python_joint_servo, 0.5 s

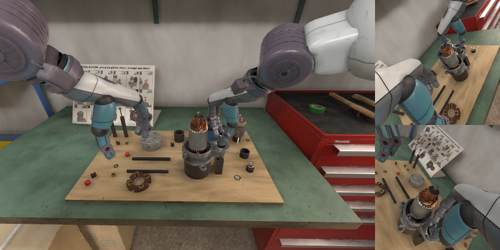R joints -8 136 49 124 88 -42 49, 661 -88 164, -1 -1 -100, 86 50 -1, 13, tips 21 40 153, 30 70 154, 6 76 154. L joints 125 63 -65 135 83 -80 42, 567 149 205, 0 0 -100, -85 52 0, 74, tips 21 -11 153, 30 -105 155, 5 -105 154. Torso joints 323. Base. Camera 257 2 436, 86 2 -52, 2 -100 0
right.servo_j([-0.145, 2.377, 0.863, 2.156, 1.528, -0.740, 0.859])
right.gripper.move(0.013)
right.move_thumb(0.021, 0.040, 0.153)
right.move_index(0.030, 0.070, 0.154)
right.move_middle(0.006, 0.076, 0.154)
left.servo_j([2.175, 1.098, -1.141, 2.358, 1.456, -1.388, 0.731])
left.gripper.move(0.074)
left.move_thumb(0.021, -0.011, 0.153)
left.move_index(0.030, -0.105, 0.155)
left.move_middle(0.005, -0.105, 0.154)
torso.move(0.323)
base.move(0.000, 0.000, 0.000)

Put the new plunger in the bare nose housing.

right.servo_j([-0.169, 2.384, 0.845, 2.165, 1.474, -0.721, 0.898])
right.gripper.move(0.000)
right.move_thumb(0.022, 0.050, 0.150)
right.move_index(0.030, 0.063, 0.152)
right.move_middle(0.006, 0.071, 0.152)
left.move_thumb(0.021, -0.012, 0.153)
